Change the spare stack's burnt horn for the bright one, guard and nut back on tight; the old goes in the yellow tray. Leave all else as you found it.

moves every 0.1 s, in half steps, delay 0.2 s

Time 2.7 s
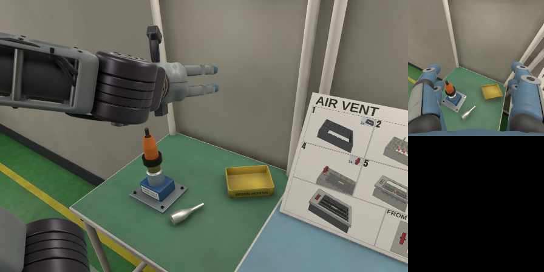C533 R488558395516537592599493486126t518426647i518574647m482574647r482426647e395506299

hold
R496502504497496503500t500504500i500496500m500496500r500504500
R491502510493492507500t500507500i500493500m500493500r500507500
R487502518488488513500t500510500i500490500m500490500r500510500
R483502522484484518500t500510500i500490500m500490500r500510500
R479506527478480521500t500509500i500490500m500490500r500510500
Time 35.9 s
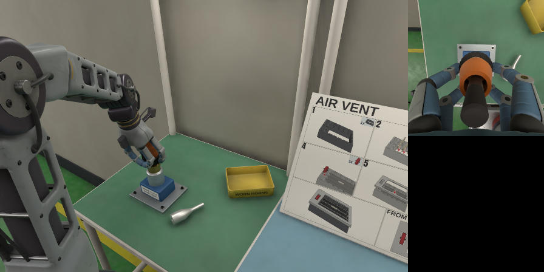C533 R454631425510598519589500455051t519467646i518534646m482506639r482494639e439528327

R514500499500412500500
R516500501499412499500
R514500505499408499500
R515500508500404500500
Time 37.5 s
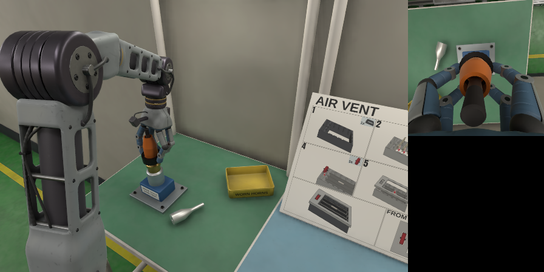C533 R458631433491598481408500540051t519467646i518534647m482506640r482494640e446534357

R479496500499384499500
R478496494500384500500
R482496490500382500500
R485496487500382500500
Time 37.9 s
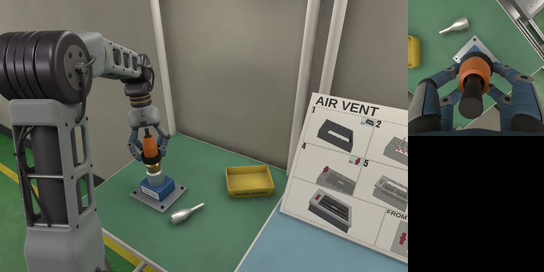C533 R454631433509598481410500456051t519467647i518534647m482506640r482494640e441534356

R488496484500384500500
R492498479499384499500
R495498482499408499500
R497498492500454500500
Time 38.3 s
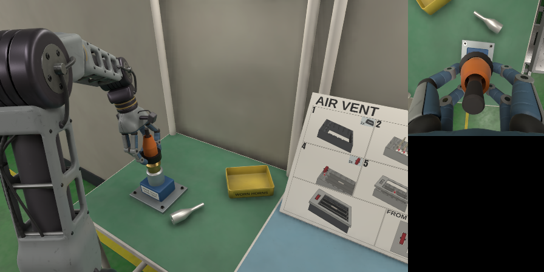C533 R452630430520598493465500406051t519467647i518534647m482506640r482494640e439531348

hold
hold
hold
R500506500t500513497i500481496m500497499r500503499
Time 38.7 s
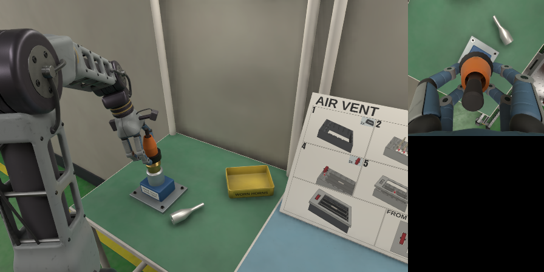C533 R451630429522598499495500400051t519467647i518534647m482506640r482494640e439530342

R500510500t500501500i500499500m500499500r500501500
R500506500500502500500t500499500i500501500m500501500r500499500
R500502500500504500500
R500500500500504500500t500500499i500501500m500501500r500499500
R501498501499510501500t500499500m500501500r500499500
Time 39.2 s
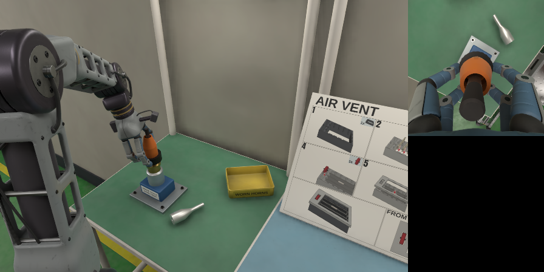C533 R451631429522598499494500400055t519465647i518536647m482507640r482493640e439530342

R502486504500530506500t500496500i500504500m500506501r500494501
R505476510503550511500t500492500i500507500m500518504r500482504
R508472510505562515500t500490500i500510500m500527506r500473506
R509476508508566518500t500494500i500507500m500526505r500474505
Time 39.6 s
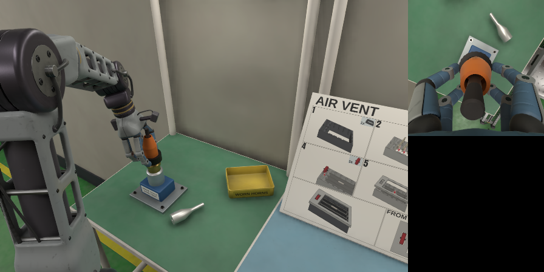C533 R451629430518598496479500402060t519462647i518538647m482511641r482490641e439530344

R507482504511562521500t500498500i500503500m500518503r500482503
R507488501515556522500t500502500i500499500m500510501r500490501
R507494498521552522500i500498500
R507494498522550520500t499503500i500497500
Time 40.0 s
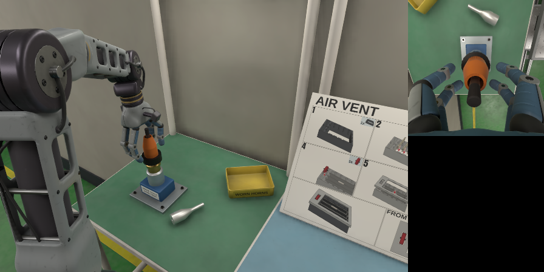C533 R452625431505600497441500419075t519455647i518545647m482536646r482464646e441530343

R507494498525550517500i500497500
R507496498526552516500r500499500
R506494497528552514500t500501500
R506496497529550510500
